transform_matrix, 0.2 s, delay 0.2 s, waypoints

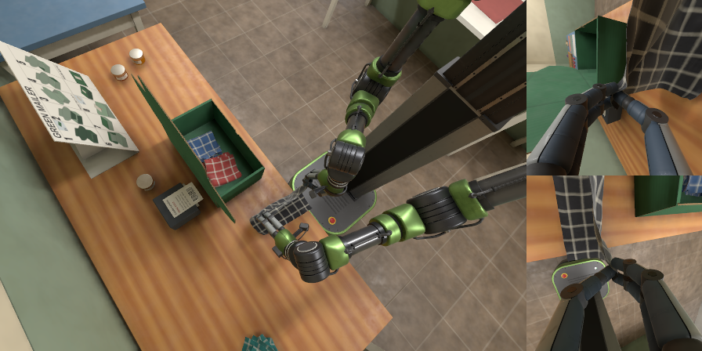R 416 -93 159, 7 -37 -93, -2 -93 37, 0, tips 0 -6 146, 12 4 148, -12 3 147. L 617 -92 158, 0 -87 -50, 0 50 -87, 0, tips 0 7 146, 12 -3 147, -12 -5 148. Base. Camera 765 -52 934, -28 -19 -94, -79 60 12
right matrix: 0.997 -0.019 0.070 0.416 0.008 -0.931 -0.366 -0.093 0.072 0.365 -0.928 0.159; gripper: 0.000; thumb: 0.000 -0.006 0.146; index: 0.012 0.004 0.148; middle: -0.012 0.003 0.147
left matrix: -1.000 -0.002 -0.001 0.617 0.000 0.498 -0.867 -0.092 0.002 -0.867 -0.498 0.158; gripper: 0.000; thumb: 0.000 0.007 0.146; index: 0.012 -0.003 0.147; middle: -0.012 -0.005 0.148
base: 0.000 0.000 0.000

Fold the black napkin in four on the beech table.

right matrix: 0.999 -0.013 0.034 0.417 0.001 -0.920 -0.392 -0.123 0.037 0.392 -0.919 0.126; gripper: 0.001; thumb: 0.000 0.005 0.141; index: 0.012 -0.006 0.143; middle: -0.012 -0.006 0.144
left matrix: -1.000 -0.002 0.001 0.617 -0.002 0.499 -0.867 -0.123 0.001 -0.867 -0.499 0.124; thumb: 0.000 -0.005 0.141; index: 0.012 0.007 0.143; middle: -0.012 0.006 0.143
